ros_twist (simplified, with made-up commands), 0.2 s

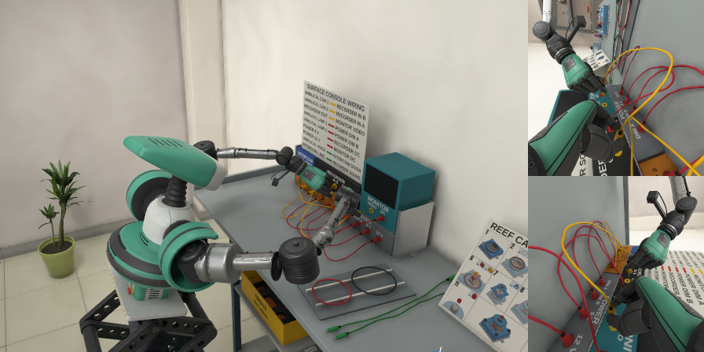R 708 -138 136, 74 2 -67, -4 100 -1, 2, tips 16 35 125, 18 59 126, 7 45 63, -10 43 56, -22 42 51. L 705 27 135, 73 -1 -68, 1 100 0, 2, tips 15 -35 124, 16 -60 125, 6 -45 62, -10 -43 56, -22 -42 51. Base. Camera -227 -1228 948, 42 80 -43, 89 -46 0

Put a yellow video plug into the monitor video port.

right_twist: {linear: {x: 0.039, y: 0.000, z: -0.007}, angular: {x: 0.00, y: 0.00, z: 0.00}}
right_gripper: {position: 0.000}
right_thumb: {thumb_x: -0.005, thumb_y: -0.011, thumb_z: 0.006}
right_index: {index_x: -0.007, index_y: 0.014, index_z: 0.006}
right_middle: {middle_x: 0.000, middle_y: 0.000, middle_z: 0.000}
right_ring: {ring_x: 0.000, ring_y: 0.000, ring_z: 0.000}
right_little: {little_x: 0.000, little_y: 0.000, little_z: 0.000}
left_twist: {linear: {x: 0.036, y: -0.002, z: -0.005}, angular: {x: -0.03, y: 0.02, z: -0.04}}
left_gripper: {position: 0.000}
left_thumb: {thumb_x: 0.000, thumb_y: 0.014, thumb_z: 0.007}
left_index: {index_x: -0.002, index_y: -0.015, index_z: 0.010}
left_middle: {middle_x: 0.000, middle_y: 0.000, middle_z: 0.000}
left_ring: {ring_x: 0.000, ring_y: 0.000, ring_z: 0.000}
left_little: {little_x: 0.000, little_y: 0.000, little_z: 0.000}
cmd_vel: {linear: {x: 0.000, y: 0.000}, angular: {z: 0.00}}
